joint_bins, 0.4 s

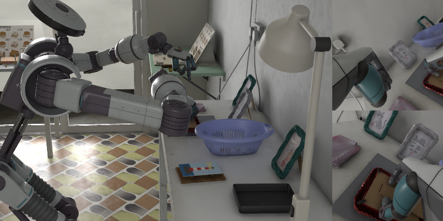R joints 108 31 -85 117 43 -93 96, 687 31 22, 2 9 -100, 98 -18 0, 24, tips 24 27 134, 25 87 135, 9 55 81. L joints 90 59 -46 112 77 -54 6, 764 199 188, 27 -23 -93, -71 61 -36, 0, tips 30 -54 100, 26 -60 154, 8 -55 93. Torso joints 407. Base. Camera 27 -1961 827, 26 90 -34, 96 -27 0

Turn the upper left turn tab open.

138 142 135 142 137 128 117 62 128 129 127 128 128 128 128 128 133 123 124 124 139 107 131 147 0 128 128 128 128 128 128 128 128 128 128 128 128 128
